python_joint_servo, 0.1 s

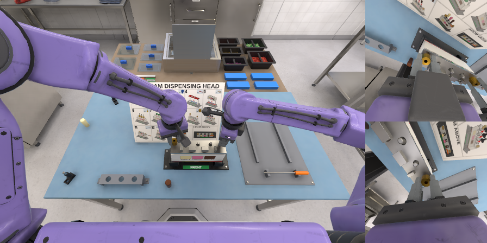R joints 91 53 83 124 -61 -102 -151, 405 -157 163, 0 0 -100, 96 -29 0, 22. L joints 142 -3 35 112 -20 -45 86, 407 34 163, 1 0 -100, 31 -95 0, 22. Torso joints 814. Base. Head 0 55. Camera 122 0 695, 58 0 -82, 0 -100 0
right.servo_j([1.592, 0.931, 1.447, 2.158, -1.064, -1.779, -2.643])
right.gripper.move(0.022)
left.servo_j([2.484, -0.054, 0.617, 1.958, -0.348, -0.780, 1.505])
left.gripper.move(0.022)
torso.move(0.814)
base.move(0.000, 0.000, 0.000)
head.move(0.001, 0.958)

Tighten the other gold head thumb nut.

right.servo_j([1.673, 0.923, 1.361, 2.157, -1.062, -1.718, -2.075])
right.gripper.move(0.000)
left.servo_j([2.390, 0.068, 0.698, 1.957, -0.547, -0.876, 1.096])
left.gripper.move(0.000)
torso.move(0.813)
head.move(0.001, 0.955)
